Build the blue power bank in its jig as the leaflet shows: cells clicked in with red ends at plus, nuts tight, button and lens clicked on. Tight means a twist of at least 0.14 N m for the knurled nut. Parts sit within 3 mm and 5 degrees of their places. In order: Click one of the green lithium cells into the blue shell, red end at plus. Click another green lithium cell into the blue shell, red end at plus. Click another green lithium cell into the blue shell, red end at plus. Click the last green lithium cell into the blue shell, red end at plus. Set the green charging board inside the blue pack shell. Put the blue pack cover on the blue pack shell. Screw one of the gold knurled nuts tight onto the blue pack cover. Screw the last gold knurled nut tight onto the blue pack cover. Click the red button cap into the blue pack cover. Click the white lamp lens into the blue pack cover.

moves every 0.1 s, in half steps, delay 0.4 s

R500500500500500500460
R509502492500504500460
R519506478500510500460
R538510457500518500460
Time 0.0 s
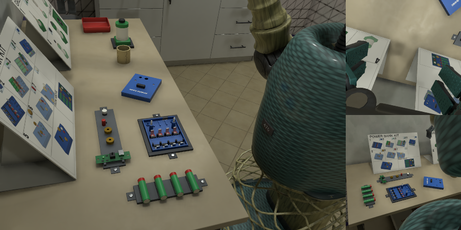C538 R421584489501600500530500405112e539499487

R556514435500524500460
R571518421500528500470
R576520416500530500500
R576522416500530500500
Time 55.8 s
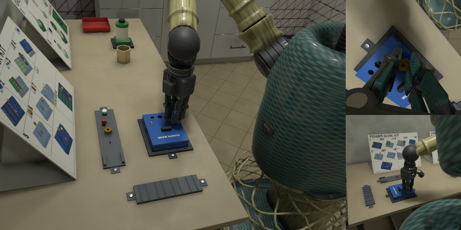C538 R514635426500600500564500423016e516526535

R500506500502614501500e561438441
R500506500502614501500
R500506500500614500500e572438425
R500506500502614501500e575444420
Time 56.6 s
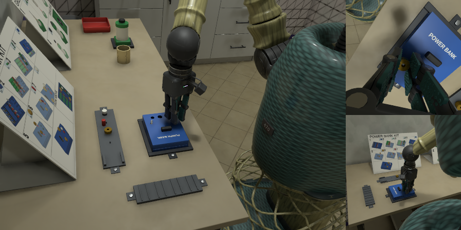C538 R514635426501600500417500444016e541501514

hold
R500506500500500500510
R500506500500500500509
hold
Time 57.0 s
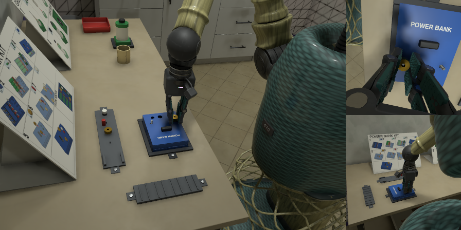C538 R514635426500600500401500485016e550495505

hold
R501498498500482500500e486506513
R500498500500440500500e456526544
R500500500500404500500e432546568
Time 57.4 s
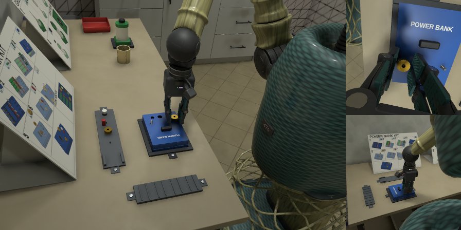C538 R514636426501600500401501486026e550495505

R500502500500390500500e424558574
R500500500500388500500
R500498500500388500500e430562563
R500500500500388500500e431566557
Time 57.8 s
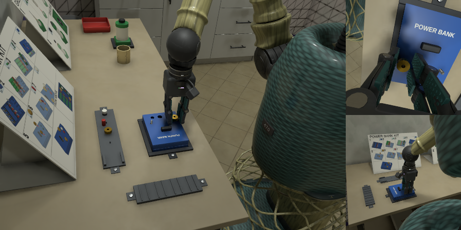C538 R514636426501600500406501467026e546497509

R500502500500388500500
R501500498500386500500e446564543
R502498499500386500500e447564539
R500502500500388500500e451562534
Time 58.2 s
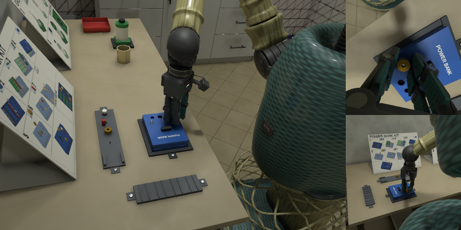C538 R514636426500600500460500408026e531509523

R500502500500388500500
R501500498500388500500e462556524
R501498498500388500500
R500500500500390500500e465552519
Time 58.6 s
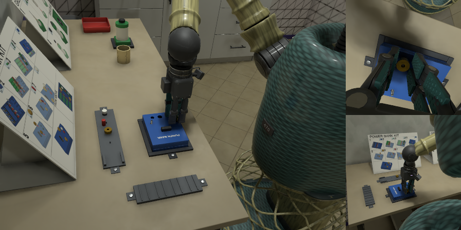C538 R514636426500600500542500409026e519523533

R502500499500392500500
R502502501500392500500e471548513
R500500500500392500500
R500500500500394500500e476544510
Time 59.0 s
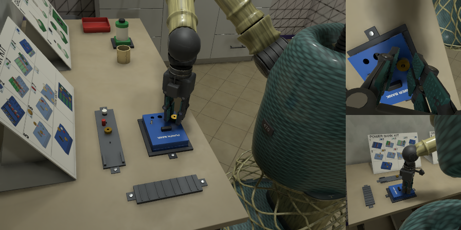C538 R514636426500600500598500480026e509538539

R501500498500392500500
R501500498500392500500e477542506
R500500500500394500500
R500500500500394500500e482540505
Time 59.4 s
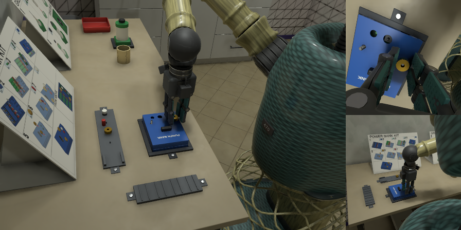C538 R514636426500600500588500548026e504545541

R501500498500392500500
R501500498500392500500e482536503
R502500501500392500500
R502500501500394500500e484534504
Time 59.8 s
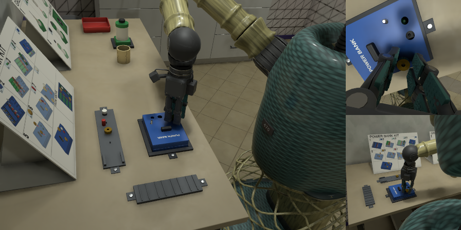C538 R514636426500600500518500598026e499555543

R500498500500392500500
R500500500500392500500e485536502
R501500498500422500500
R501500498500464500500
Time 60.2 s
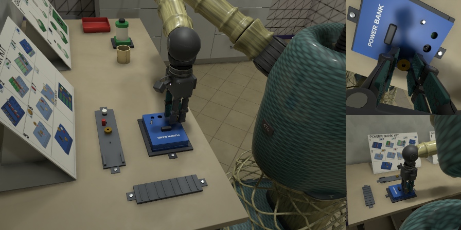C538 R514636426500600500442500581026e496562544

hold
hold
R500500500500500500474
hold
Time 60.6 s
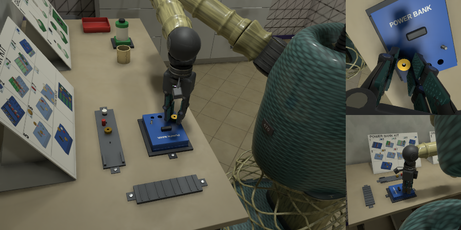C538 R514636426500600500405500530026e493567544

hold
hold
hold
R502500501500528500500
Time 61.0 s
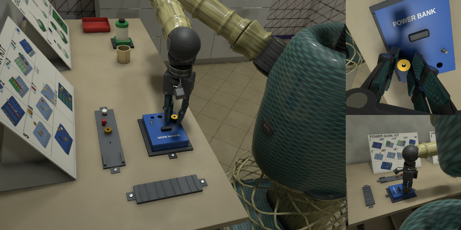C538 R514635426500600500404500528025e493567544

R502500501500570500500e508480500
R500502500500598500500
R500502500500608500500e513470498
R500502500500608500500
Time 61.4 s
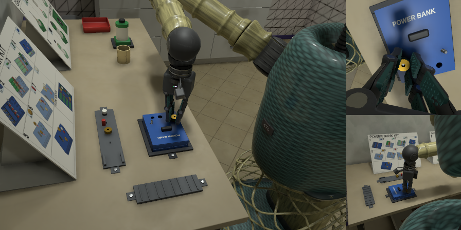C538 R514636426500600500404500528017e493567544

R500502500500608500500e514470496
R500502500500608500500
R500502500501606498500e516468494
R501502498500606500500
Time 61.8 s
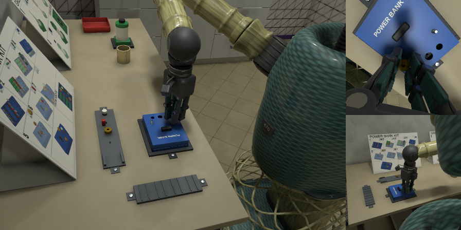C538 R514636426500600500439500580017e496562544

R500502500500608500500e517466492
R500502500500608500500
R500502500500608500500e519464491
R500502500500608500500
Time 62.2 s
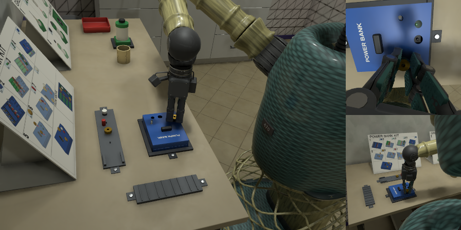C538 R514636426500600500514500599017e499554543

R500502500500608500500e523462486
R501502498500608500500
R501502498501610498500e527456485
R500502500500610500500
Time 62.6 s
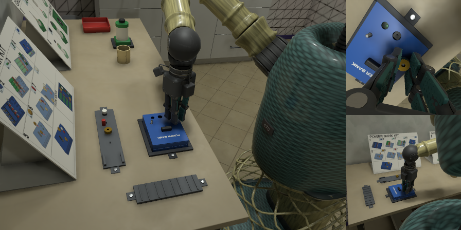C538 R514636426500600500581500559017e503546542

R500502500500612500500e533450480
R500502500500614500500
R500502500500614500500e537446473
R501502498500612500500
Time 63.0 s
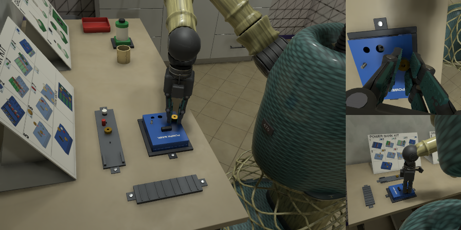C538 R514636426500600500598500482017e509537539

R501502498501612498500e545444465
R501502498500612500500e549442460
R500502500500612500500
R500502500500612500500e559436448
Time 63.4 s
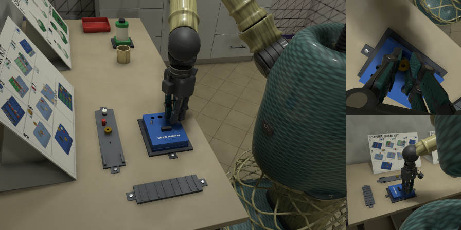C538 R514636426500600500553500415017e517525534

R500502500500614500500e564438444
R500502500500614500500e568440437
R500502500500612500500
R500502500502608501500e572448425
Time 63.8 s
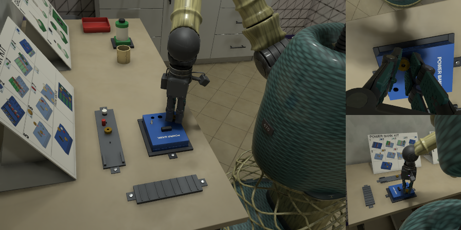C538 R514636426500600500473500404017e528513526

R500502500502570501500
R500502500502528501500
hold
hold
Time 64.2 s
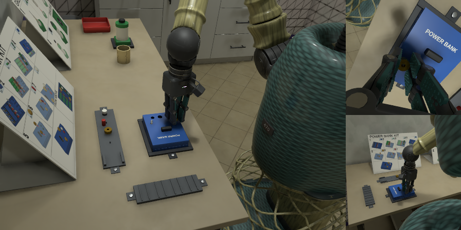C538 R514636426501600499410500456017e542500513

R500502500500498500510
R500502500500498500508
hold
hold
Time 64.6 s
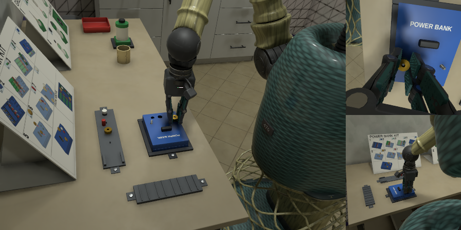C538 R514636426500600500401500487017e548496507

R501500498500494500500
R501500498500456500500
R500500500500414500500e442540558
R500500500500392500500e425556572
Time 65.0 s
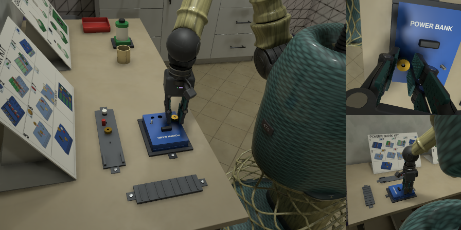C538 R514636426500600500401500486025e548496507

R500500500500388500500e424562570
R501500498500388500500e430564563
R500500500500388500500e436564554
R500500500500388500500e440564549
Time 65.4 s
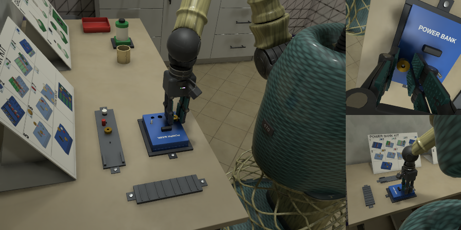C538 R514636426500600500410500456025e542500513

R500500500500388500500e444564542
R501500498500388500500e448562537
R501500498500388500500
R502500501500388500500e457558527
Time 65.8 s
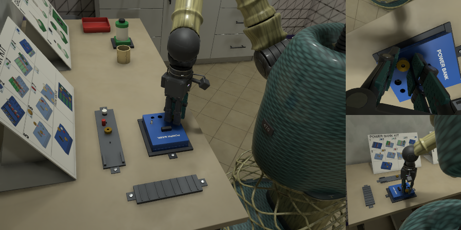C538 R514636426500600500472500404025e527513526

R502500501500388500500
R500502500500388500500e463556520
R501500498500388500500
R501500498500390500500e468550516
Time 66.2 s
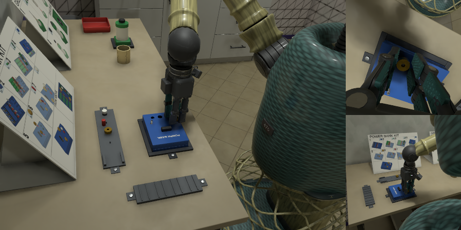C538 R514636426500600500553500415025e516526534

R500500500500390500500
R500502500500392500500e474546511
R501500498500394500500
R500500500500392500500e477542508
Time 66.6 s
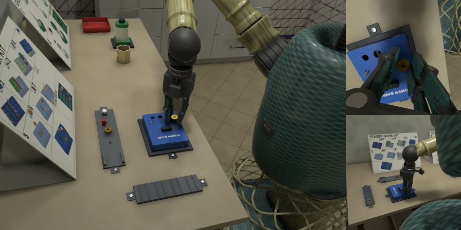C538 R514636426500600500600500492025e507540540

R500500500500392500500
R502500501500394500500e479540507
R502500501500392500500
R501500498500392500500e482538505
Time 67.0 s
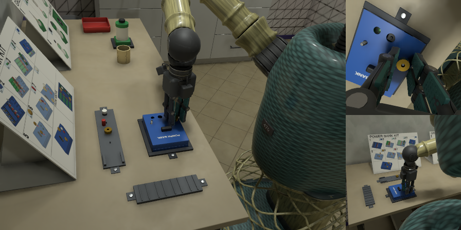C538 R514636426500600500575500566025e502549542

R501500498500394500500
R500500500500392500500e484536504
R500500500500392500500
R500500500500394500500e485534502
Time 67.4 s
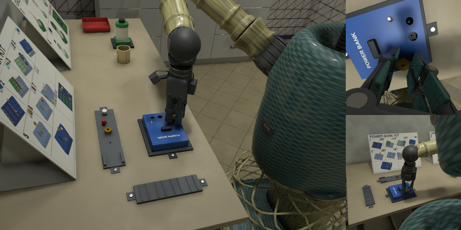C538 R514636426500600500505500600025e498557543

R501500498500394500500
R501500498500406500500e487530501
R500500500500446500500
R500500500500482500500
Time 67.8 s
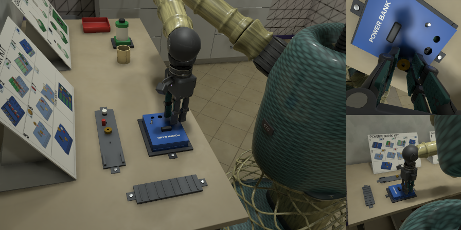C538 R514636426500600500440500580025e496562544

hold
hold
R500500500500500500475
hold
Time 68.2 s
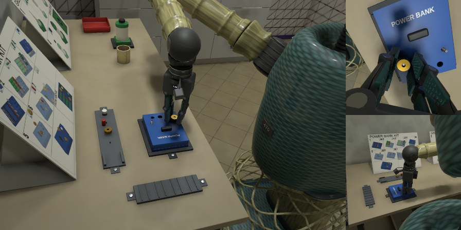C538 R514636426500600500404500529025e493568544

hold
hold
R502500499500514500500
R502500499500554500500
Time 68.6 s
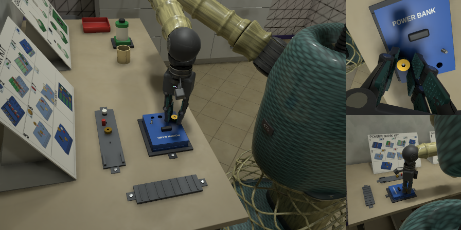C538 R514636426500600500404500528020e493568544

R501502498500590500500e509476498
R500502500500604500500
R500502500500606500500e513472498
R500502500500608500500
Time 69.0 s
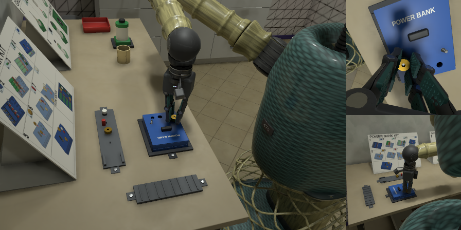C538 R514636426500600500405500532017e493568544

R500502500500608500500e514468496
R500502500500608500500
R500502500500608500500e516468496
R500502500500608500500
